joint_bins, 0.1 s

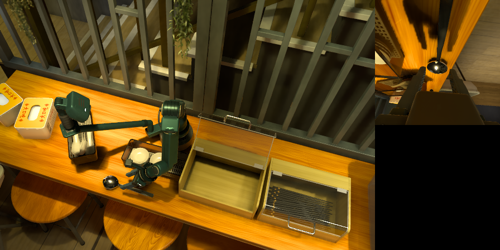R joints 31 34 113 -50 55 -40, 138 -285 69, -44 -47 -77, 73 -69 0, 45. Camera 760 -360 1242, -52 28 -81, 46 89 2

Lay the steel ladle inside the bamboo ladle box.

129 135 130 122 122 136 143
